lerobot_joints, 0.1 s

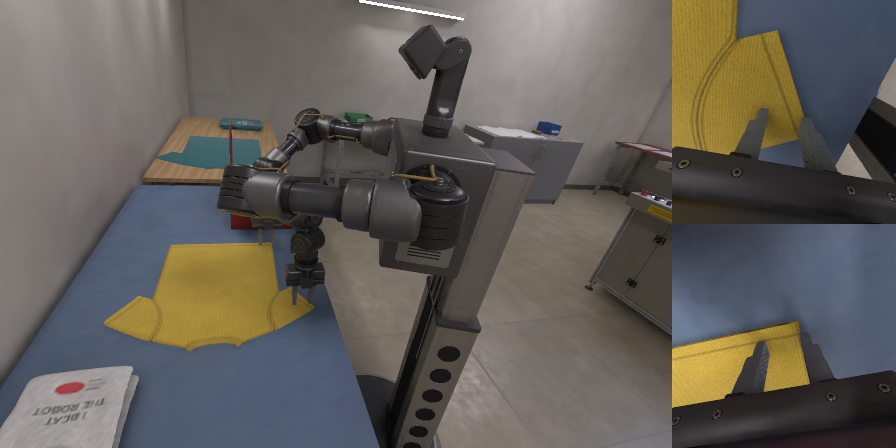R joints 88 32 -124 93 -55 -3 -140, 513 -280 23, 0 0 -100, -94 -35 0, 37. L joints 85 -9 -124 112 -61 -17 -41, 318 12 23, 0 0 -100, -94 -34 0, 37. Torso joints 789. Base. Camera 213 811 714, 4 -89 -46, -99 -11 12
{"right_j1.pos": 87.8, "right_j2.pos": 31.5, "right_j3.pos": -124.2, "right_j4.pos": 92.8, "right_j5.pos": -54.8, "right_j6.pos": -3.4, "right_j7.pos": -139.5, "right_grip.pos": 34, "left_j1.pos": 84.8, "left_j2.pos": -8.9, "left_j3.pos": -124.1, "left_j4.pos": 112.5, "left_j5.pos": -60.6, "left_j6.pos": -16.9, "left_j7.pos": -41.3, "left_grip.pos": 34, "t1.pos": 789.2, "forward.pos": 0.0, "left.pos": 0.0, "turn_left.pos": 0.0}

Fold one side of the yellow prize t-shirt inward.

{"right_j1.pos": 86.8, "right_j2.pos": 31.2, "right_j3.pos": -124.4, "right_j4.pos": 91.8, "right_j5.pos": -54.1, "right_j6.pos": -3.7, "right_j7.pos": -140.0, "right_grip.pos": 34, "left_j1.pos": 83.8, "left_j2.pos": -8.8, "left_j3.pos": -124.8, "left_j4.pos": 111.6, "left_j5.pos": -60.2, "left_j6.pos": -17.7, "left_j7.pos": -42.3, "left_grip.pos": 34, "t1.pos": 789.2, "forward.pos": 0.1, "left.pos": 0.0, "turn_left.pos": 0.0}
